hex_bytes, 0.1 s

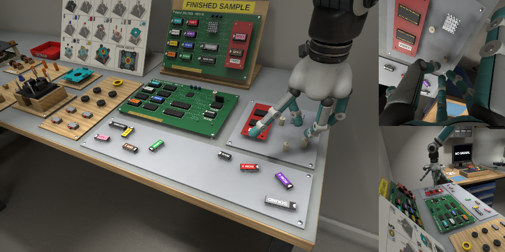R 215 341 390, 0 100 0, 55 0 -84, 19, tips 0 -18 147, 113 -37 129, 10 14 146, -10 14 146, -113 -36 130. Camera 406, -5 64 77, 100 7 0

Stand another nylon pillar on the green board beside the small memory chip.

82A8038AA800800800E1D800800800800800800800800800800800800800800800
